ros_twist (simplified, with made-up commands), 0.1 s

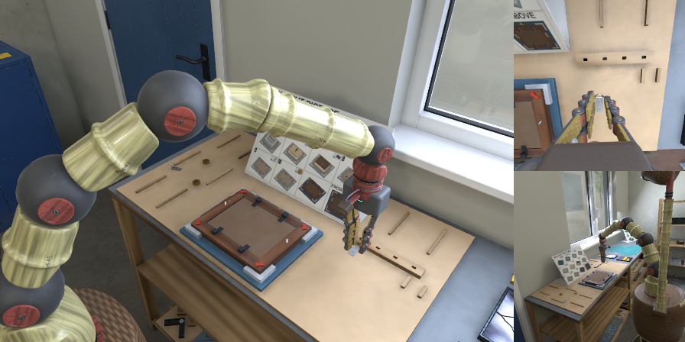R 640 -344 880, 1 -1 -100, -2 -100 1, 19. Camera -37 -628 1597, 61 54 -58, 66 -75 -2

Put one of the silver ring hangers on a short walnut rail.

twist: {linear: {x: -0.068, y: 0.258, z: 0.003}, angular: {x: 0.00, y: 0.00, z: 0.00}}
gripper: {position: 0.010}
